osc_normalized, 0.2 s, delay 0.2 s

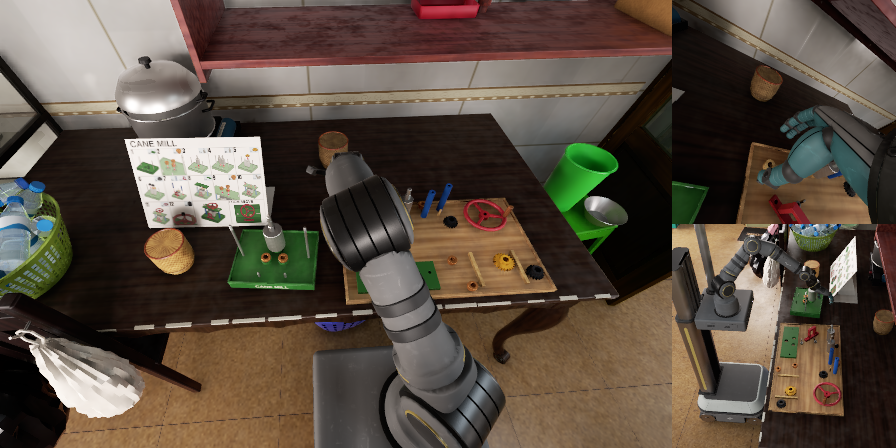R 605 105 949, 10 22 -97, 91 -42 0, 61, tips 13 2 104, 18 76 105, 3 76 105. Base. Camera 15 154 1542, 61 -4 -79, -7 -100 0

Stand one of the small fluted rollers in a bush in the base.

[0.047, -0.281, -0.078, -0.076, 0.027, 0.139, -0.50, 0.000, 0.000, 0.000, 0.000, 0.000, 0.000, 0.000, 0.000, 0.000, 0.000, 0.000, 0.000]
